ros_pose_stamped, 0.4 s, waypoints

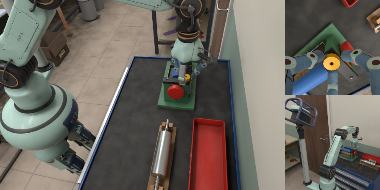R 602 -26 1109, 0 1 -100, -98 -18 -1, 34, tips 0 -25 147, 21 13 147, -22 13 147. Base. Camera 542 -523 1572, -13 67 -74, 99 6 -12
pose: {position: {x: 0.6025, y: -0.0261, z: 1.1093}, orientation: {x: -0.768, y: 0.641, z: 0.001, w: 0.004}}
gripper: {position: 0.0336}
thumb: {thumb_x: 0.0000, thumb_y: -0.0248, thumb_z: 0.1466}
index: {index_x: 0.0212, index_y: 0.0129, index_z: 0.1468}
middle: {middle_x: -0.0215, middle_y: 0.0125, middle_z: 0.1471}
base: {forward: 0.0000, left: 0.0000, turn_left: 0.000}

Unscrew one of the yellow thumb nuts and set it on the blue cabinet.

pose: {position: {x: 0.6024, y: -0.0261, z: 1.1093}, orientation: {x: -0.771, y: 0.637, z: 0.000, w: -0.001}}
gripper: {position: 0.0230}
thumb: {thumb_x: 0.0000, thumb_y: -0.0198, thumb_z: 0.1466}
index: {index_x: 0.0172, index_y: 0.0099, index_z: 0.1468}
middle: {middle_x: -0.0165, middle_y: 0.0095, middle_z: 0.1471}
base: {forward: 0.0000, left: -0.0001, turn_left: 0.000}
